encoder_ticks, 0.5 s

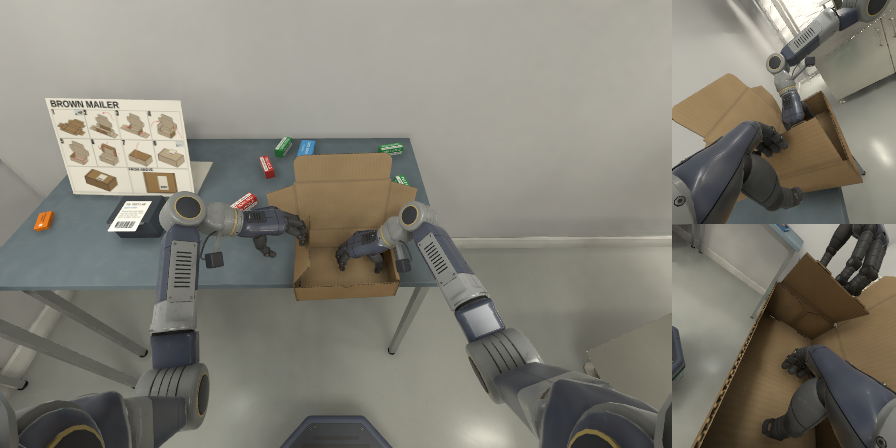R joints 17 35 -37 62 55 -76 -71, 519 -63 16, 1 1 -100, 14 99 1, 77, tips 15 -1 124, 22 92 125, 5 90 124, -12 92 122, -28 94 107. L joints 19 26 -12 85 57 -92 -66, 503 118 135, 11 -26 -96, -32 90 -29, 60, tips 15 -9 124, 21 -83 125, 4 -85 125, -12 -85 122, -28 -88 109. Torso joints 633. Base. Head 0 50. Camera 106 1 690, 64 0 -77, 0 -100 0
2237,2448,1624,2749,2678,1181,1244,77,15,-1,124,22,92,125,5,90,124,-12,92,122,-28,94,107,2268,2345,1907,3021,2697,1006,1300,60,15,-9,124,21,-83,125,4,-85,125,-12,-85,122,-28,-88,109,633,0,0,2048,2049,2616

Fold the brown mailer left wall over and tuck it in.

2234,2444,1625,2726,2680,1195,1229,73,15,3,125,21,91,125,4,92,125,-12,92,121,-28,94,108,2206,2327,1806,3036,2551,1105,1156,63,15,-10,124,21,-85,126,4,-86,126,-12,-86,122,-28,-88,109,632,0,0,2048,2048,2616
